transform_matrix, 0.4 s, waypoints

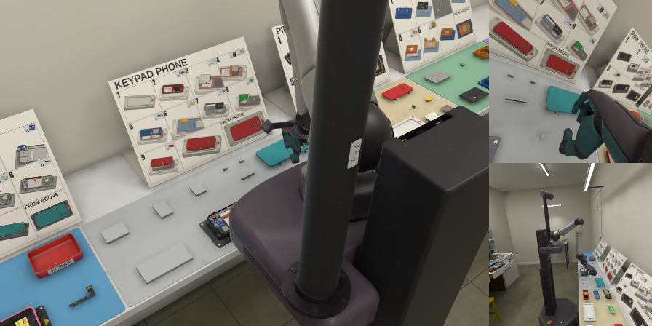R 457 -212 63, -1 0 -100, 93 -37 -1, 19, tips 17 23 106, 17 70 108, 6 43 74, -10 40 66, -21 39 60. Base. Camera -321 424 904, 64 -40 -66, -55 -84 -2
matrix: 0.373 0.928 -0.006 0.457 0.928 -0.373 0.002 -0.212 -0.001 -0.006 -1.000 0.063; gripper: 0.019; thumb: 0.017 0.023 0.106; index: 0.017 0.070 0.108; middle: 0.006 0.043 0.074; ring: -0.010 0.040 0.066; little: -0.021 0.039 0.060
base: 0.000 0.000 0.000

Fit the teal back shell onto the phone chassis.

matrix: -0.002 1.000 0.002 0.535 1.000 0.002 0.000 -0.256 0.000 0.002 -1.000 0.044; thumb: 0.017 0.022 0.106; index: 0.017 0.069 0.108
